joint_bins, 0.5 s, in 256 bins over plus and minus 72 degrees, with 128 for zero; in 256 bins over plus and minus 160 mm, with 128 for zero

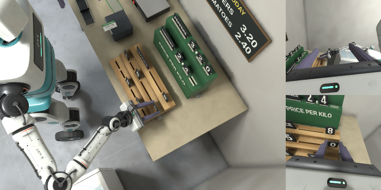R joints 57 66 -83 114 21 -32 -120, 569 -236 82, 76 29 -58, 36 -93 0, 47. L joints 61 56 -9 133 -67 62 27, 336 80 516, 30 -93 -20, -87 -36 35, 128. Torso joints 392. Base. Camera 460 -500 1312, 5 26 -96, 99 -13 2

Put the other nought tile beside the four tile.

128 126 128 126 128 128 128 66 128 128 128 128 128 128 128 255 128 128 128 128
